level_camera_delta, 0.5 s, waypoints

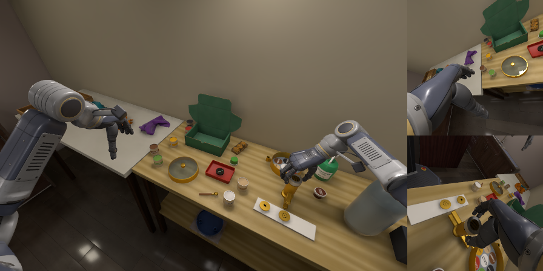R 349 545 409, -1 100 1, -100 -1 -3, 57, tips 15 11 124, 24 82 125, 7 82 125, -10 40 66, -22 39 60. L -264 371 422, 0 100 0, -9 0 -100, 96, tips 15 12 123, 21 -106 124, 4 -106 125, -13 -107 122, -28 -104 102. Base. Camera 1387, 0 63 78, 100 0 0

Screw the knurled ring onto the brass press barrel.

R501500499500493499501t500500500i500500500m500501500r500500500l501501500 L499500499500500500500 B500500500
